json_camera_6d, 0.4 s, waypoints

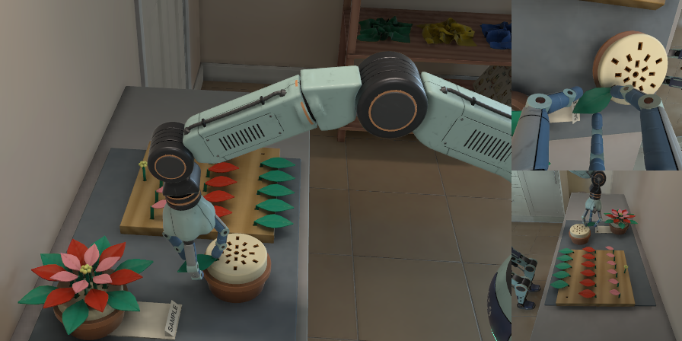R -102 161 1260, 12 76 64, 85 26 -46, 48, tips 0 -32 146, 28 16 148, -27 16 146. Base. Camera 976, 2 -81 -59
{"arm": {"position": [-0.102, 0.161, 1.260], "rotation": [0.513, -0.600, 0.613, 0.850, 0.256, -0.460], "gripper": 0.048, "thumb": [0.000, -0.032, 0.146], "index": [0.028, 0.016, 0.148], "middle": [-0.027, 0.016, 0.146]}, "base": [0.000, 0.000, 0.000]}

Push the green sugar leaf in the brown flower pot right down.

{"arm": {"position": [-0.102, 0.149, 1.254], "rotation": [0.513, -0.597, 0.616, 0.850, 0.257, -0.460], "gripper": 0.050, "thumb": [0.000, -0.032, 0.146], "index": [0.029, 0.016, 0.146], "middle": [-0.028, 0.017, 0.146]}, "base": [0.000, 0.000, 0.000]}
